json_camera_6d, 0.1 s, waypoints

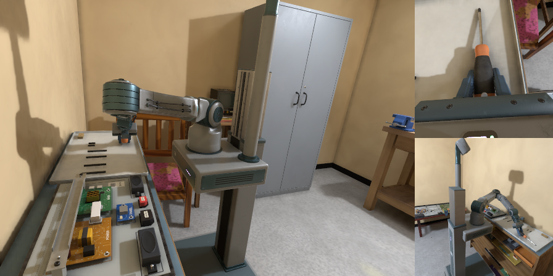R -428 13 1168, -29 57 76, 92 -3 38, 32. Base. Camera 417, 9 -95 -30
{"arm": {"position": [-0.428, 0.013, 1.168], "rotation": [-0.243, -0.818, 0.521, 0.925, -0.034, 0.378], "gripper": 0.032}, "base": [0.000, 0.000, 0.000]}

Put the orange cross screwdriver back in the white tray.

{"arm": {"position": [-0.428, 0.013, 1.168], "rotation": [-0.255, -0.819, 0.515, 0.919, -0.040, 0.391], "gripper": 0.030}, "base": [0.001, 0.000, 0.000]}
